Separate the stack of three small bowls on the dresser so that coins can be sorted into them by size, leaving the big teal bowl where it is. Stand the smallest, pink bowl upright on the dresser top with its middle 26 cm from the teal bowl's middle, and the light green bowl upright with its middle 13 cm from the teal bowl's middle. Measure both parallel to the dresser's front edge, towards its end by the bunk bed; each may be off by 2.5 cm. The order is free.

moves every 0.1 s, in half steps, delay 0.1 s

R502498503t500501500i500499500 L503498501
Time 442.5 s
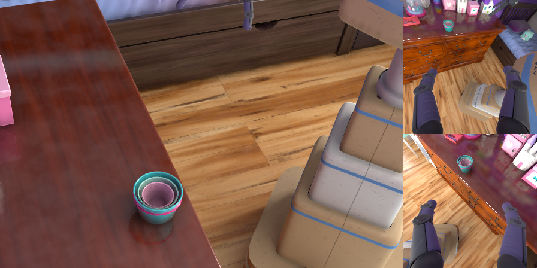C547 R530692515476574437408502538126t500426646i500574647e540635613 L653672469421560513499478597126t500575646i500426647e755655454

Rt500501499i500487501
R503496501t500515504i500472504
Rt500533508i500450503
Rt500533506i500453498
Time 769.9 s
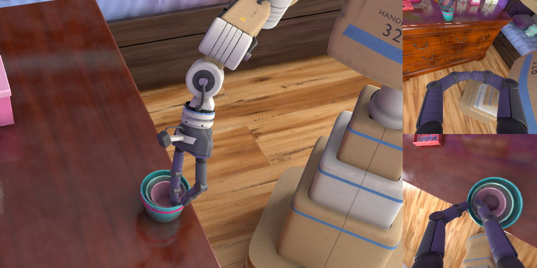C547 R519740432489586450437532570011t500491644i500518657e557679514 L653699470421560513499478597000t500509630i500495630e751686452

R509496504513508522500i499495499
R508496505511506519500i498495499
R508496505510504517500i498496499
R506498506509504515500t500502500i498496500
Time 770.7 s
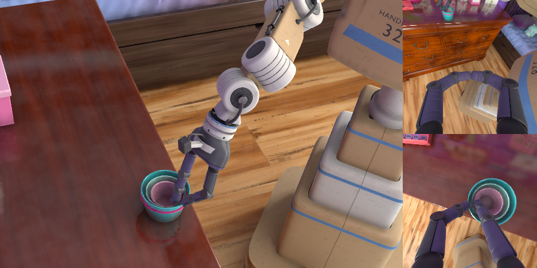C547 R520739431468587463437510577008t500492644i500517657e569681507 L653699469421560513499478597000t500509630i500495630e751686452

Rt500508497i500497499
Ri499500500
Rt500503499i500499500
Rt500485502i500501500
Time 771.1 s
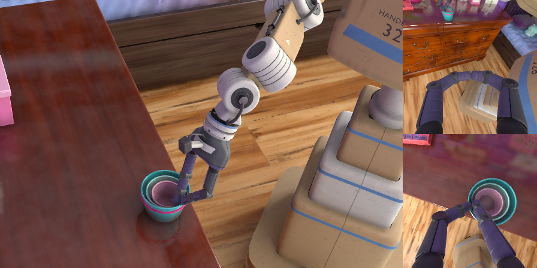C547 R521739431468587463437510577000t500497643i500514657e569681507 L653699469421560513499478597000t500509630i500495630e751686452

Rt500488500
Rt500490498
Rt500484500
Rt500483502
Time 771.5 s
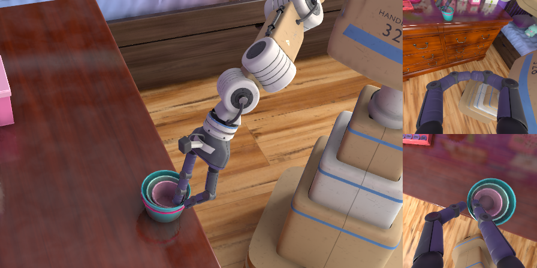C547 R520739431468587463437510577011t500484642i500512656e569681507 L653699469421560513499478597000t500509630i500495630e751686452

Rt500488503
hold
hold
hold
R499496510
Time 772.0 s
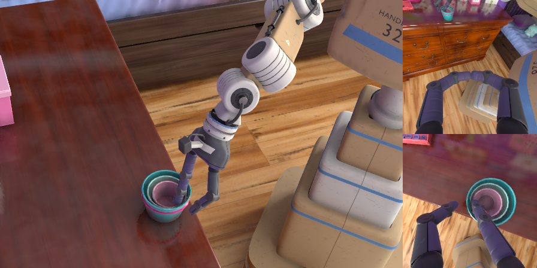C547 R520739431468587463437510577025t500469645i500511656e569681507 L653699469421560513499478597000t500509630i500495630e751686452

R496492512
R496482512
R500472512
R502462511
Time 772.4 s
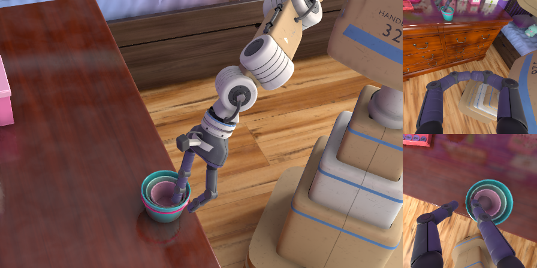C547 R519737432468587463437510577024t500469645i500510656e568678508 L653699469421560513499477597000t500509630i500495630e751686452

R501458509
R502472508
hold
R502498508
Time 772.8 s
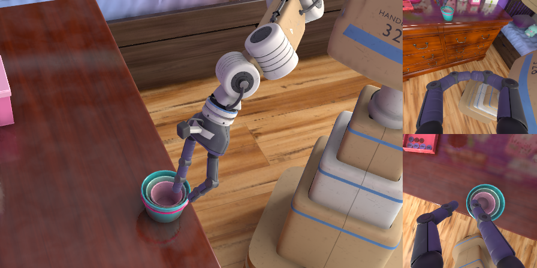C547 R519731432468587463437510577024t500469645i500509656e569676508 L653699470421560513499478597000t500509630i500495630e751686452

hold
hold
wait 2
R501498509
hold
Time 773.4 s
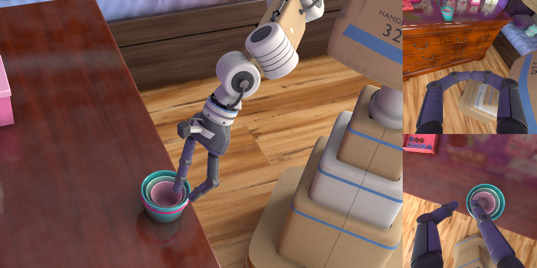C547 R519731432468587463437510577024t500469645i500509656e568676508 L653699469421560513499478597000t500509630i500495630e751686452

R500498507
hold
R502498508
hold
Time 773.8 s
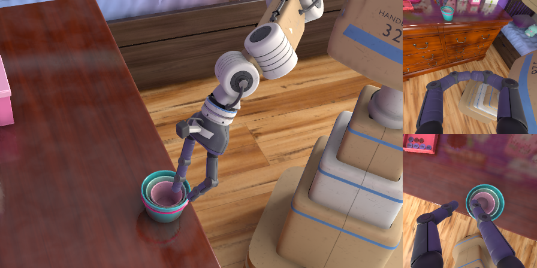C547 R519731432468587463437510577024t500469645i500509656e568676508 L653699469421560513499478597000t500509630i500495630e751686452

Lt500500501i500501501
Lt500485505i500497510
Lt500468507i500495520
Lt500457499i500498520
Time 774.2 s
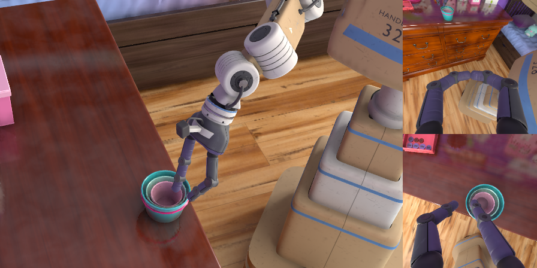C547 R519731433468587463437510577024t500469645i500509656e568676508 L653699469421560513499478597000t500503636i500491638e751686452

Lt500462491i500501512
Li500509503
Lt500484488i500513500
Lt500488489i500515500
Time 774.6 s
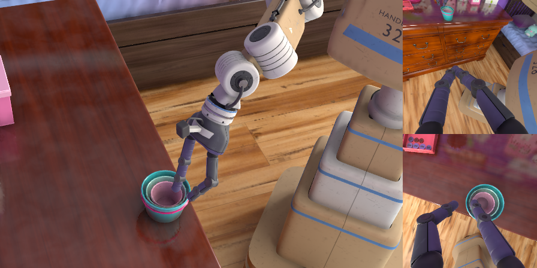C547 R519731432468587463437510577024t500469645i500509656e568676508 L653699469421560513499478597000t500477643i500468657e751686452

hold
Lt500488489i500515500
Li500513499
Lt500482483i500512500
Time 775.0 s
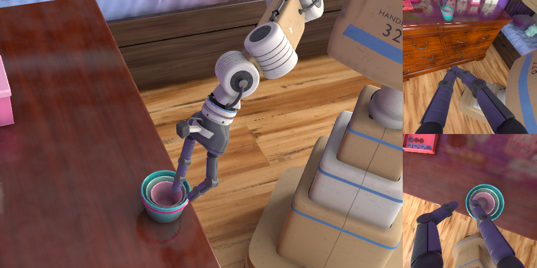C547 R519731432468587463437510577024t500469645i500509656e568676508 L653699469421560513499478597000t500478642i500468658e751686452

Lt500486487i500511500
Lt500487487i500512500
Lt500486485i500512500
Lt500488488i500510500
Lt500487487i500509500
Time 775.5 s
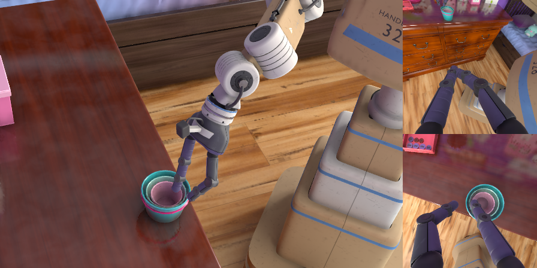C547 R519731432468587463437510577024t500469645i500509656e568676508 L653699469421560513499478597000t500479641i500467658e751686452

Lt500487488
Lt500489490i500508500
Lt500489489
Lt500490490
Li500507500
Lt500488489i500507499
Lt500488490
Lt500490492i500508499
Lt500488490i500509498
Lt500487490
Lt500485488i500506498
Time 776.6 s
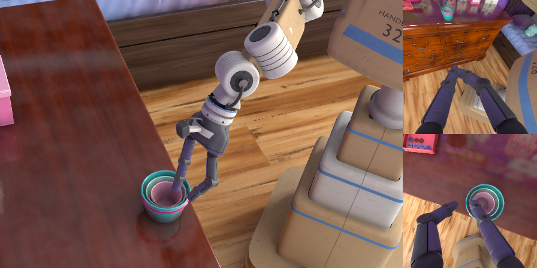C547 R519731432468587463437510577024t500469645i500509656e568676508 L653699469421560513499478597000t500479640i500468658e751686452

Lt500491493i500509498
Lt500491492i500512499
Lt500494493i500514498
Lt500494494i500511500
Lt500494493
Lt500491492
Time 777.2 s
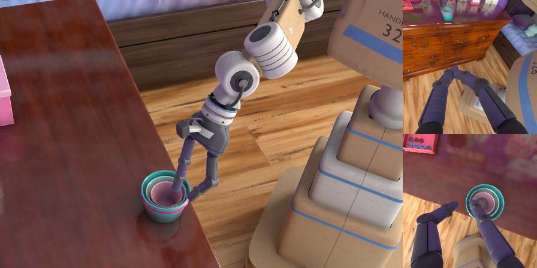C547 R519731432468587463437510577024t500469645i500509656e568676508 L653699469421560513499478597000t500476638i500468657e751686452

Lt500493493
Li500511500
Lt500491491i500510500
Li500511500
Lt500493493i500510500
Lt500492493
Lt500491492i500509499
hold
Lt500492493i500509499
Lt500491493i500511499
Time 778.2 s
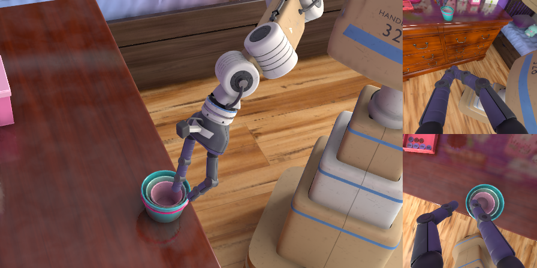C547 R519731432468587463437510577024t500469645i500509656e568676508 L653699469421560513499478597000t500475637i500467657e751686452

Lt500493494i500510499
Lt500491493i500511499
Lt500493494i500510499
Lt500493493i500512499
Lt500492492i500510500
Lt500494494i500511500
Li500511500
Lt500492493i500511499
Lt500493494i500511499
Li500510499
Lt500491492i500511499
Li500510500
Lt500494494
Lt500493494i500512499
Lt500492493i500512499
Lt500493494i500511499
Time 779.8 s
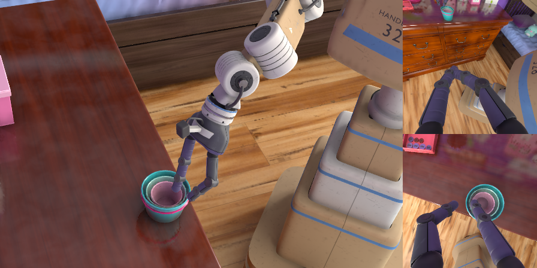C547 R519731432468587463437510577024t500469645i500510656e568676508 L653699469421560513499478597000t500475637i500467656e751686452

hold
Lt500492493
Li500512498
Lt500494495i500510499
Lt500493494i500511499
Lt500492493
Lt500494495
Lt500494494i500511500
Lt500493493
Lt500494494i500511500
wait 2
Lt500493494i500512499
Lt500492493i500511499
Lt500494495i500512499
Li500510499
Lt500492493i500512498
Li500510499
Lt500494495i500513499
Lt500493493i500511500
Lt500493494i500511500
Lt500494494
Lt500494495
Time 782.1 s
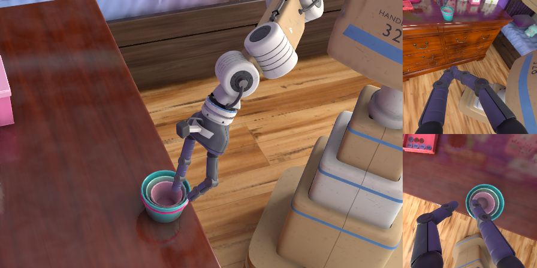C547 R519731432468587463437510577024t500469645i500510656e568676508 L653699469421560513499478597000t500475637i500467656e751686452

Lt500493494i500513499
Li500511499
Lt500494495
Lt500492494i500512498
Lt500493494i500511499
Lt500494494i500513499
Lt500494494i500511500
Lt500494494
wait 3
Lt500493494i500513499
Lt500494495i500511499
Li500512499
Lt500493494i500513498
Li500511499
Lt500494494
Li500511500
Lt500495495
hold
Lt500492494
Lt500490491i500513499
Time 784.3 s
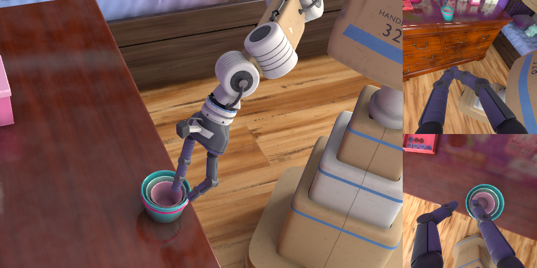C547 R519731432468587463437510577024t500469645i500510656e568676508 L653699469421560513499478597000t500474637i500467656e751686452

Lt500493494i500511499
hold
Lt500494495i500513498
Li500511499
Lt500493494i500511499
Lt500495495
Rt500501501 Lt500494495i500511500
Lt500494494
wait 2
Lt500495495i500516498
Lt500503500i500562467
Lt500512501i500575405
Lt500519500i500537369
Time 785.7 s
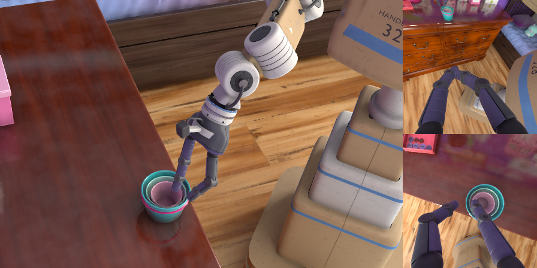C547 R519731432468587463437510577023t500470646i500510656e568676508 L653699469421560513499478597000t500480639i500476654e751686452

Lt500515497i500521369
Lt500505495i500514372
Lt500494494i500504376
Lt500490495
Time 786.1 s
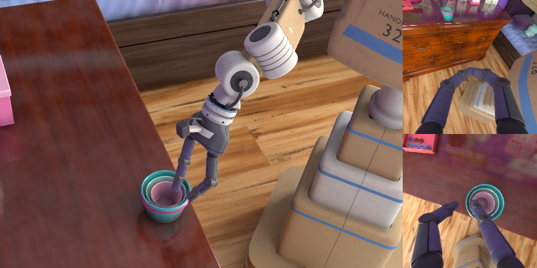C547 R519731432468587463437510577024t500470646i500510656e568676508 L653699469421560513499478597000t500511640i500504646e751686452

Lt500492498i500497379
Lt500491498i500498379
hold
Li500496380
Li500497380
Lt500490498
Li500495381
Li500497380
hold
Li500495381
Li500497381
Lt500490498
Li500495382
Li500497381
Lt500489498
Li500495382
Lt500489499i500504385
Lt500480500i500529411
Lt500470499i500533463
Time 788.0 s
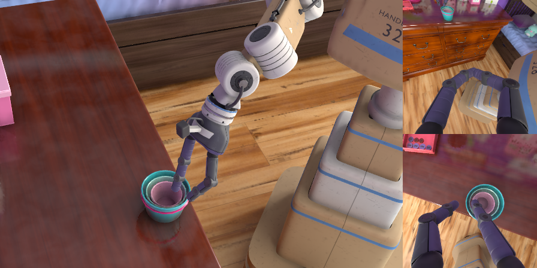C547 R519731432468587463437510577024t500470646i500511656e568676508 L653699469421560513499478597000t500513637i500508644e751686452

Lt500459493i500491508
Lt500460488i500481510
Lt500470486i500491506
Li500502501
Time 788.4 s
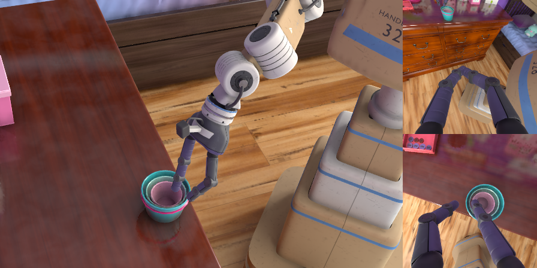C547 R519731432468587463437510577024t500470646i500511656e568676508 L653699469421560513499478597000t500483640i500475657e751686452

Lt500490491i500505500
Lt500499497i500521491
Lt500508499i500521475
Lt500522504i500513458
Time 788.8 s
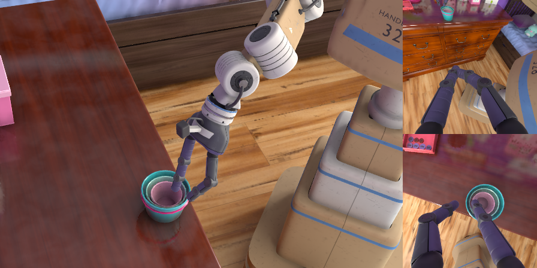C547 R519731432468587463437510577024t500470646i500511656e568676508 L653699469421560513499478597000t500483640i500476656e751686452

Lt500519503i500505458
Lt500516504
Lt500507502i500497489
Lt500504503i500500496
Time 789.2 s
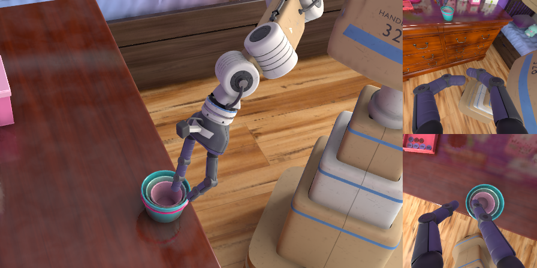C547 R519731432468587463437510577024t500470646i500511656e568676508 L653699469421560513499478597004t500504643i500484612e751686452

Lt500503503i500502498
Lt500501502i500503498
Lt500498501
Li500502499
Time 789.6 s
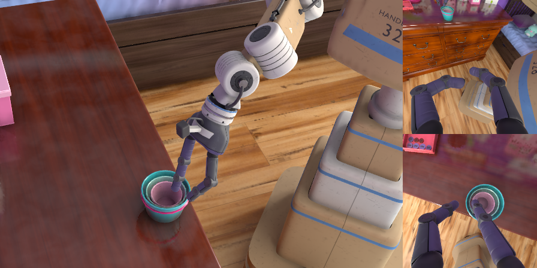C547 R519731432468587463437510577024t500470646i500511656e568676508 L653699469421560513499478597005t500507646i500485610e751686452

Lt500496500i500502499
Lt500496500
hold
Lt500498500i500501500
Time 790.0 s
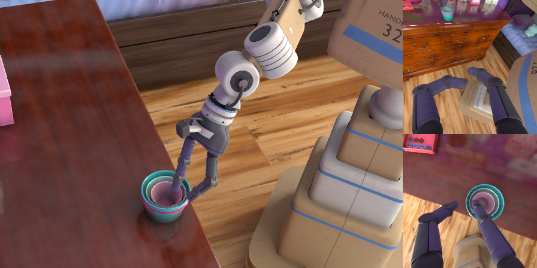C547 R519731432468587463437510577025t500470646i500511656e568676508 L653699469421560513499478597000t500502646i500487609e751686452

hold
Lt500499500
Lt500499500i500501499
Lt500499500
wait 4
Lt500504501i500500504
Lt500521506i500491521
Lt500541507i500467537
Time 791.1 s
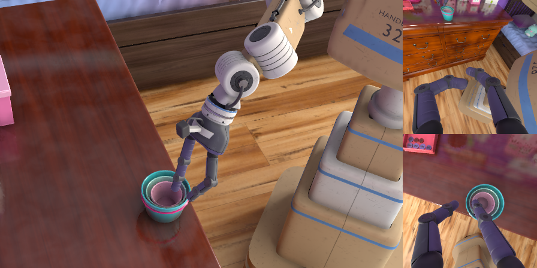C547 R519731432468587463437510577025t500470646i500511656e568676508 L653699469421560513499478597000t500503647i500488611e751686452

Lt500559501i500450533
Lt500551495i500448516
hold
Lt500515495
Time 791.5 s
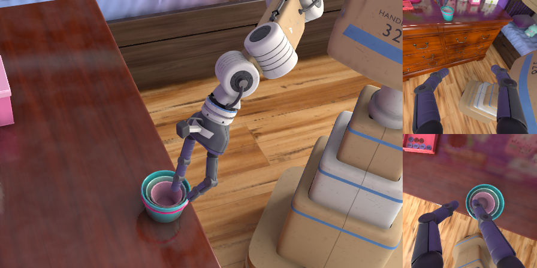C547 R519731432468587463437510577025t500470646i500512656e568676508 L653699469421560513499478597114t500565649i500435648e751686452

Li500495499
hold
Lt500489500i500512500
Lt500487500i500512500
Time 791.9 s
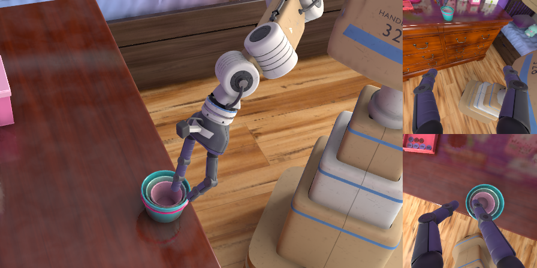C547 R519731432468587463437510577025t500470646i500512656e568676508 L653699469421560513499478597126t500574646i500426647e751686452

Lt500488499i500511499
Lt500493499i500510499
Lt500495500i500511500
Lt500495500i500512500
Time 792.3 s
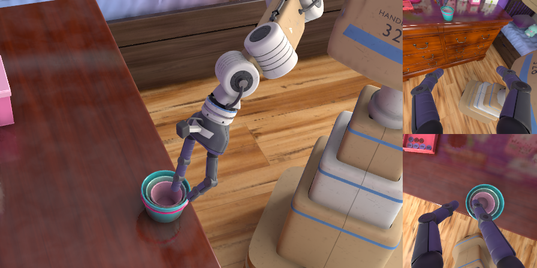C547 R519731432468587463437510577025t500470646i500512656e568676508 L653699469421560513499478597099t500559646i500443646e751686452

Lt500494500i500512500
Lt500493500i500512500
Lt500492500i500512500
Lt500492500i500512500
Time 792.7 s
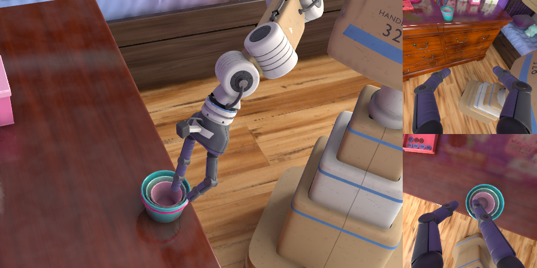C547 R519731432468587463437510577025t500470646i500512656e568676508 L653699469421560513499478597077t500551646i500457647e751686452

Lt500492500i500512500
Lt500492500i500512500
Lt500492500i500512500
Lt500489500i500512500
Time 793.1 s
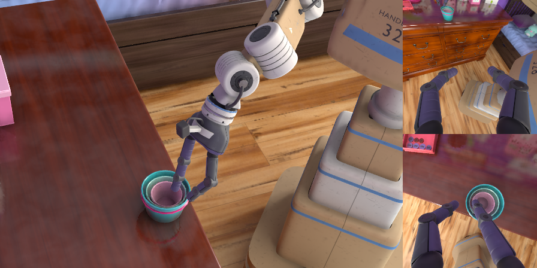C547 R519731432468587463437510577025t500470646i500512656e568676508 L653699469421560513499478597053t500541646i500471647e751686452

Lt500488500i500505500
Lt500488500i500505500
Lt500488500
Lt500497499i500507498
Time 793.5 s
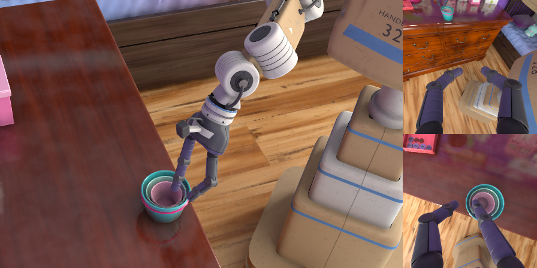C547 R519731432468587463437510577025t500470646i500512656e568676508 L653699469421560513499478597030t500526646i500480647e751686452

Lt500487495i500522491
Lt500496499i500505498
Lt500488497i500513495
Lt500503502i500492504
